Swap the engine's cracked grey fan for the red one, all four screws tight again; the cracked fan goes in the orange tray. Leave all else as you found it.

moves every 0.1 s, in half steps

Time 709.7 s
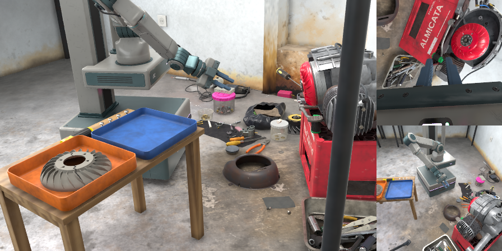C524 R532622624582556509546425547022e429524597

R389462523518460549500e361472539
R375460507508464545500e348506536
R369456492499468537500e359506545
R371460468488472529500e383490559
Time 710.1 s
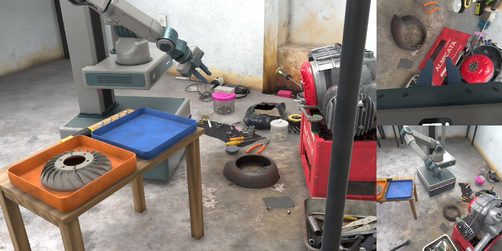C524 R509614627557576531554436555022e402520605

R376470444480476522500e406478566
R382478426474480520500e424474568
R387482414470480519500e442474561
R391486405468478521500e457476552
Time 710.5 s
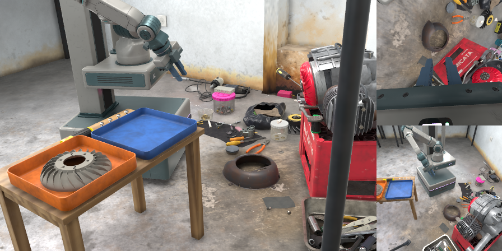C524 R485609613542587524552455572022e386515619

R393490399467476523500
R395492398468474525500
R392492398469470527500
R392496398471468528500e500478523
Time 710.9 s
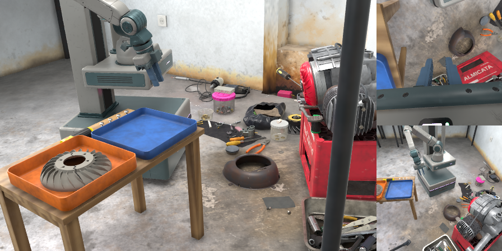C524 R464607594525596511542479588022e380511626

R395500403475466529500
R402502411478466528500
R412514427486468525500
R429528445494472521500
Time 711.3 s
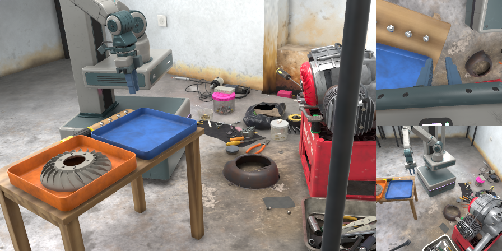C524 R445608577507600500523499597022e380510628

R451542465499480514500
R476544482501488508500
R491536495
hold
